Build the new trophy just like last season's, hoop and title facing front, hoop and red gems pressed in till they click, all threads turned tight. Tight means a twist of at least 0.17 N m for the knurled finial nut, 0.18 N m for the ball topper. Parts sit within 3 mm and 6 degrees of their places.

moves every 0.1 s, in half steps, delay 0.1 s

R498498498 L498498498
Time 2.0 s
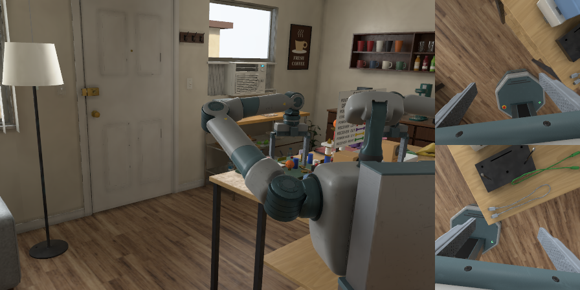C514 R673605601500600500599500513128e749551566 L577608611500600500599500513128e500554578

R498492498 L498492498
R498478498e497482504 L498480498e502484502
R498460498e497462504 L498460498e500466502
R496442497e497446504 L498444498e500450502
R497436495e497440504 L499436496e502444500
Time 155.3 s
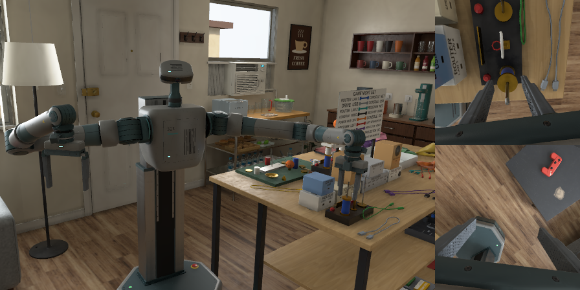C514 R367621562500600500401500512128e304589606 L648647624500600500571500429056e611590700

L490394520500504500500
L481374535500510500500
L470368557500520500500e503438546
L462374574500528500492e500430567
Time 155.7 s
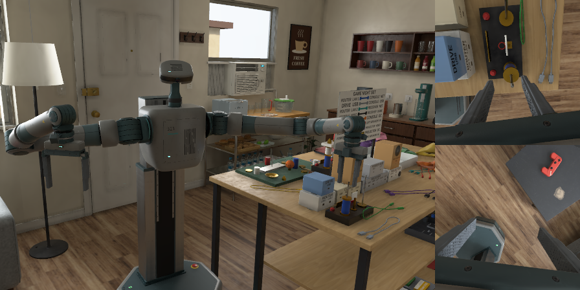C514 R367621562500600500401500512128e304589606 L647633626500600500569500428056e612585702

L459392579500530500500e499432575
L462412576502528500500e496444569
L469438559502522502500e495460552
L479460543502516502500e497478532
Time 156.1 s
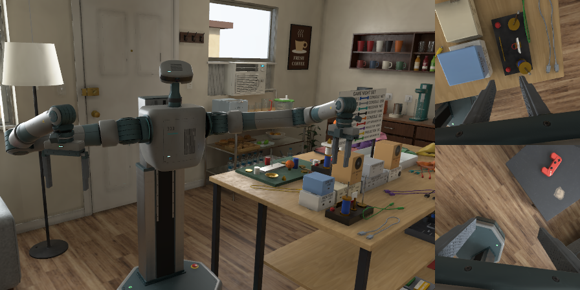C514 R367620562500600500401500512128e304589606 L641615637501600499558499418048e612574713

L487478524
hold
hold
hold
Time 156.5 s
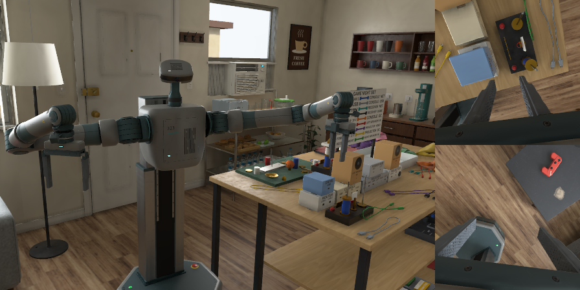C514 R367621562500600500401500512128e304588607 L638610642500600500552500415048e611571718

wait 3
L499498504
hold
hold
L499498504 B497500500
B489500499
B477499499
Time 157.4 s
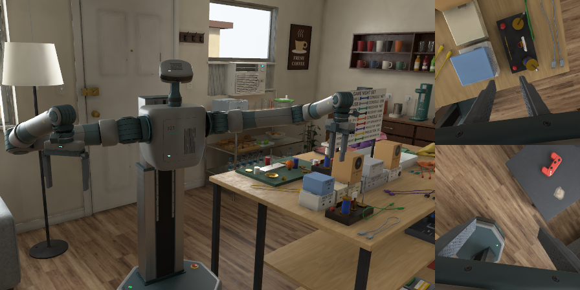C514 R367621562500600500401500512128e304588607 L638610643500600500552500415048e611571718

B466499499
B455499498
B447499497
B441498497
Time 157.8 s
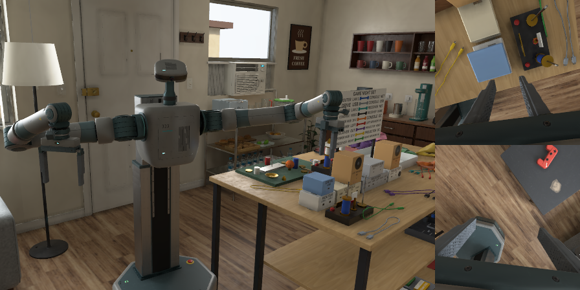C514 R357621577500600500401500513128e296588620 L629609656500600500551500414048e603571730

B438498498
B436498497
B437499497
B440499497
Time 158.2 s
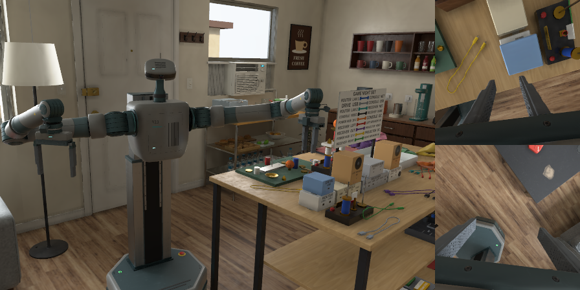C514 R341621600500600500401500514128e280588643 L613609677500600500551500414048e589571750

B446499498
B453498498
B462499498
B473499499
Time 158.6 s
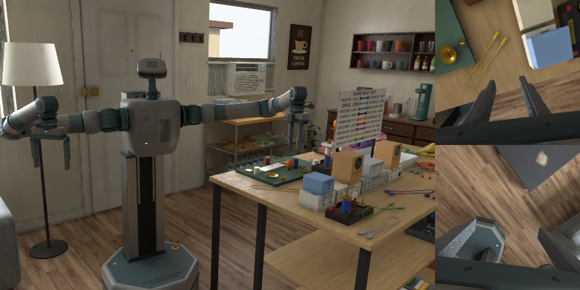C514 R328620620500600499401500514128e267588664 L600609696500600500550500414048e576571769

B486500499
B494502500
B493509499
B486518498
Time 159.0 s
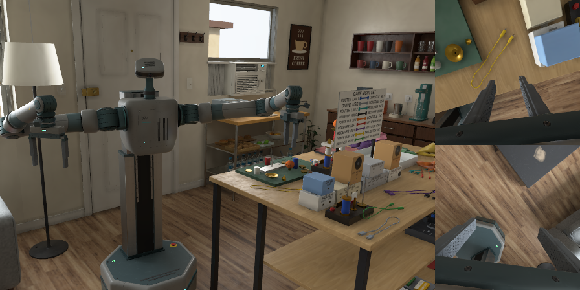C514 R325621625500600500401500514128e263588671 L598609700500600500550500413048e572571776

B478528497
B471536497
B465543497
B462547497
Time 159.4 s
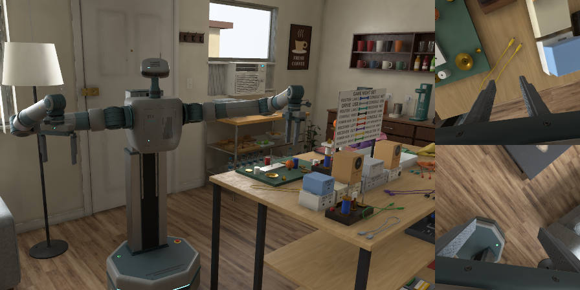C514 R328621639500600500401500515128e267588686 L602609712500600500549500413048e577571788

B461548496
B462548495
B464545496
B468540497
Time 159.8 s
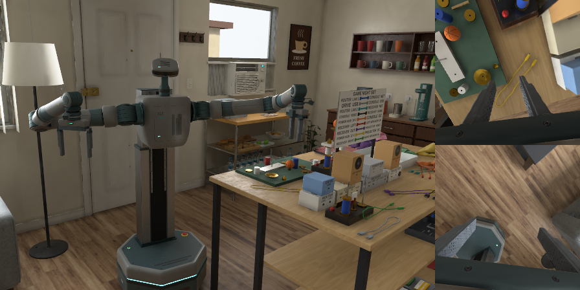C514 R338620669500600500401500517128e276588713 L612609737500600500548500412048e587571811

B473534497
B480526498
B487516499
hold
